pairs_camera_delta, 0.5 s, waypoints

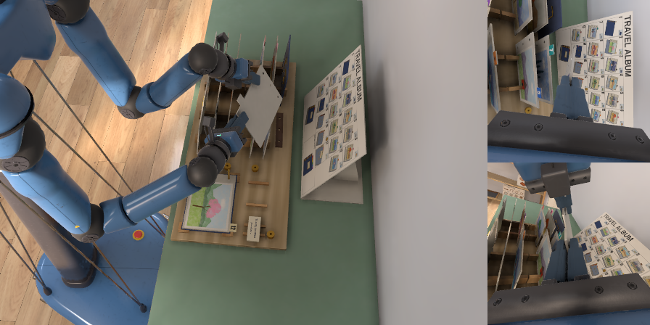R -7 -121 1429, 43 -65 63, 80 -6 -60, 7. L 31 -236 1490, 60 12 79, 80 -5 -60, 2. Base. Camera 1399, 0 -57 -82

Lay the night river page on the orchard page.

R: position x=+0 y=+0 z=+0 rotation rx=-0.2 ry=-0.3 rz=+0.1 grip=-7 | L: position x=+0 y=+0 z=+0 rotation rx=+0.3 ry=-0.3 rz=-0.3 grip=+22 | base forward=+0 left=+0 turn_left=+0.0
